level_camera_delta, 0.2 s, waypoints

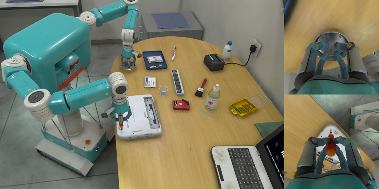R -73 788 658, 0 100 3, -12 -3 99, 17, tips 0 -16 122, 14 0 122, 0 14 122, -16 0 122. L -64 898 1207, 0 100 0, 16 0 -99, 22, tips 0 17 123, 18 0 123, 0 -18 123, -18 0 123. Base. Camera 1674, 2 69 72, 100 -3 0

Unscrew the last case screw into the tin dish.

R501501500500559501485t500531476i461506464m505461464r539507465 L500501500500500500499t500499500i500500500m500500500r500500500 B500500500
